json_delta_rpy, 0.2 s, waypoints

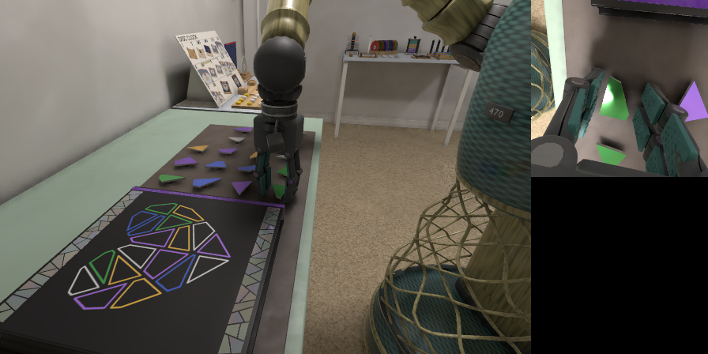R 645 -3 809, 0 0 -100, 85 -53 0, 46. Camera 743 477 1110, -13 -86 -50, -99 15 0

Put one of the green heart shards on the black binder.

{"arm": {"position": {"x": 0.1, "y": -0.2, "z": -5.2}, "rotation": {"roll": 0.1, "pitch": -0.2, "yaw": -0.1}}}
